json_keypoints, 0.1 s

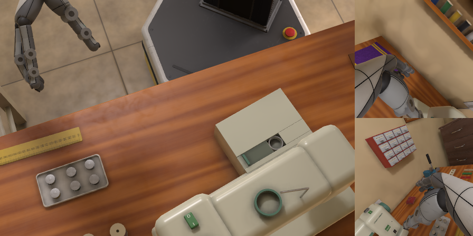R 610 -58 357, 32 81 -49, 93 -37 0, 92, tips 13 19 138, 26 129 127, 6 125 134, -12 119 130. L 399 488 307, 85 -29 -43, -10 -90 41, 104, tips 9 10 133, 25 -112 135, 6 -113 135, -11 -113 131. Camera 904 271 1139, -32 -16 -93, -43 90 -1
{"right": {"points": [572.1, -155.7, 416.0, 558.3, -37.7, 357.5, 662.5, -78.8, 357.2], "thumb": [13.0, 18.8, 138.2], "index": [26.1, 128.9, 127.4], "middle": [6.4, 125.0, 134.2], "ring": [-11.8, 118.5, 130.0]}, "left": {"points": [296.7, 523.5, 359.0, 392.5, 432.1, 332.5, 405.2, 544.1, 281.4], "thumb": [8.8, 9.9, 133.1], "index": [24.9, -112.5, 134.8], "middle": [6.5, -112.5, 135.3], "ring": [-11.4, -113.3, 131.3]}}

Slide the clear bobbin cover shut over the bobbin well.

{"right": {"points": [572.2, -155.2, 415.8, 581.8, -46.4, 357.5, 639.2, -69.0, 357.3], "thumb": [30.0, 102.8, 103.2], "index": [29.1, 153.1, 107.1], "middle": [4.4, 163.0, 112.2], "ring": [-17.8, 150.5, 112.0]}, "left": {"points": [296.2, 523.6, 358.7, 392.1, 432.4, 332.2, 404.8, 544.3, 281.3]}}
